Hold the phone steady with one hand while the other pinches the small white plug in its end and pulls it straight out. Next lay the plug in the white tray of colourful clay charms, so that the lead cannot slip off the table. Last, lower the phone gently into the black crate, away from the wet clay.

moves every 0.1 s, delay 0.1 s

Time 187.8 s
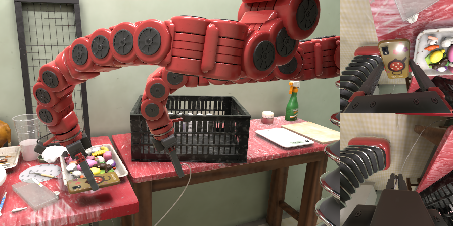C516 R510607450534593511469500595010e533525442 L446607436531594512458502591072e461512409

hold
R495498502500501504500e496484504
R487498504499502509500e496472510
R472496510498504517500e495460517
R459494515497506525500e500457523
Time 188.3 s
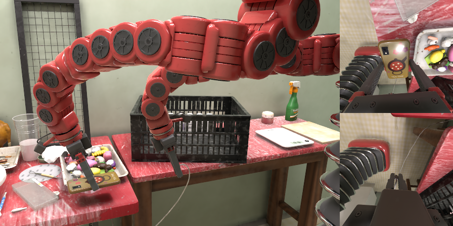C516 R508607451530595510470500595010e532521443 L446607436531594512458502591072e461512409

R448494520496507532500
R441493523495508536500
R438492526495509538500e514480530
R436493527496509539500e520501532
R435495527496509540500e524516533
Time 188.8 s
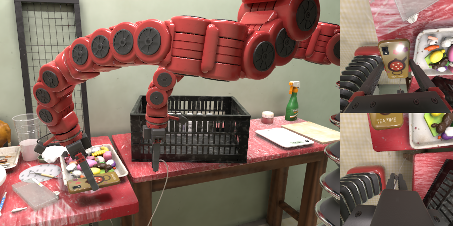C516 R487606458491600503480495598010e533507452 L446607436531594512458502591072e461512409

R435499525495508540500
R437504523494508539500
R440507521495507536500
R451513517496506529500
R464517513498504522500
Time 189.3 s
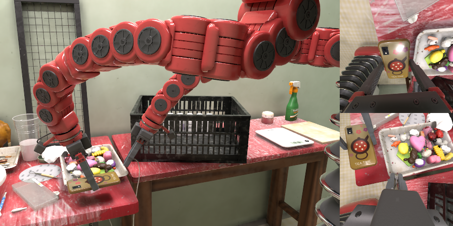C516 R463607467446584499493496600010e540518464 L446607436531594512458502591072e461512409

R478522508499503513500
R487523505
R494521503
R500517502
R501509502
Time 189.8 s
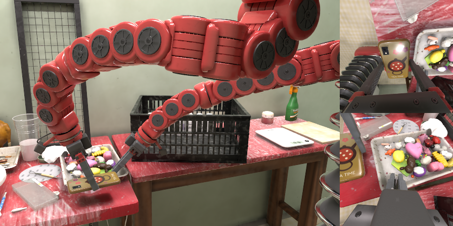C516 R454616470434576499497498600010e544541464 L446607436531594512458502591072e461512409

hold
hold
hold
hold
hold
